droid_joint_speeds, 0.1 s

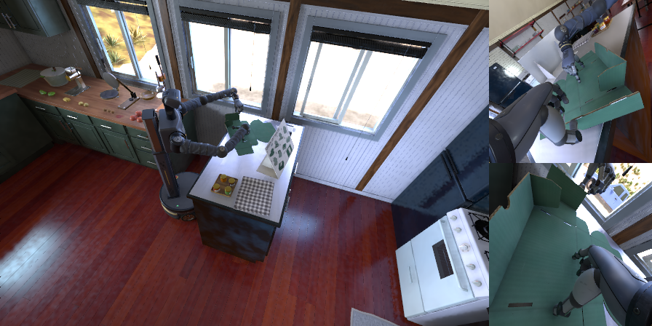R joints 80 20 -72 67 93 -66 -29, 638 -20 13, 1 1 -100, 33 94 1, 73, tips 15 -14 121, 15 103 124, 6 44 74, -10 40 66, -21 39 60. L joints 79 38 -55 52 115 -87 -67, 644 244 87, 5 -28 -96, -16 95 -28, 23, tips 18 -21 106, 16 -74 108, 6 -44 75, -10 -40 66, -22 -39 59. Torso joints 610. Base. Camera 195 -1512 1327, 20 65 -73, 97 -25 4

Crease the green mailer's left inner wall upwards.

[0.01, 0.00, -0.01, 0.02, -0.01, 0.00, 0.03, 0.40, 0.000, 0.000, 0.000, 0.000, 0.000, 0.000, 0.000, 0.000, 0.000, 0.000, 0.000, 0.000, 0.000, 0.000, 0.000, 0.12, -0.58, -0.22, -0.92, -0.42, 0.13, -0.21, 0.76, 0.000, 0.000, 0.000, 0.000, 0.000, 0.000, 0.000, 0.000, 0.000, 0.000, 0.000, 0.000, 0.000, 0.000, 0.000, -0.001, 0.000, 0.000, 0.00]
